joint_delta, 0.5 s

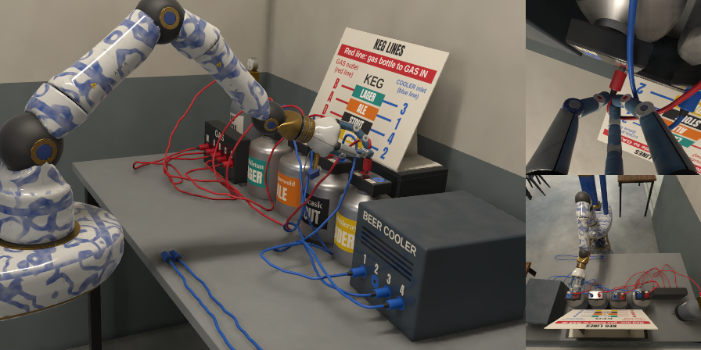R joints -15 45 -12 93 30 -29 -93, 798 10 1024, 93 -19 -32, 25 96 15, 3, tips 0 -13 148, 4 4 147, -6 7 146. Torso joints 543. Base. Camera -122 -1206 1478, 45 83 -33, 89 -46 6

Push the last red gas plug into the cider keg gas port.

R503513504498495492507497t500511495i488492492m509492494 B500500500
